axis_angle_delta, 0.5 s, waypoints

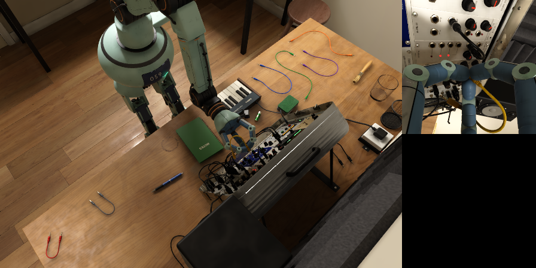R 651 -51 259, 99 -13 -4, 1 -26 97, 3, tips 0 -8 135, 10 4 133, -10 5 133. Base. Camera 891 -425 1099, -39 31 -87, 66 75 -3

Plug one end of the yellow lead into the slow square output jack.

position: 2.4 0.2 -1.4; rotation: 0.02 0.08 -1.00 0.5; gripper: 0.0; thumb: 0.0 0.2 -0.1; index: -0.7 -0.3 -0.5; middle: 0.8 -0.2 -0.6
base: 0.0 0.0 0.0
